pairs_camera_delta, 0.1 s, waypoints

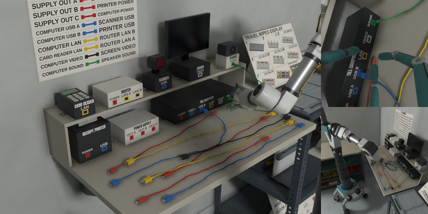R 310 -14 1657, -21 10 97, 12 99 -7, 35, tips 0 -41 200, 13 8 199, -13 8 199. Base. Camera 1621, -1 -91 -42

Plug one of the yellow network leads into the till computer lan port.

position x=+48 y=-12 z=+5 rotation rx=-14.7 ry=+19.4 rz=+7.7 grip=+1 thumb thumb_x=+0 thumb_y=+0 thumb_z=+0 index index_x=-1 index_y=+0 index_z=+0 middle middle_x=+0 middle_y=+0 middle_z=-1 | base forward=+0 left=+0 turn_left=+0.0
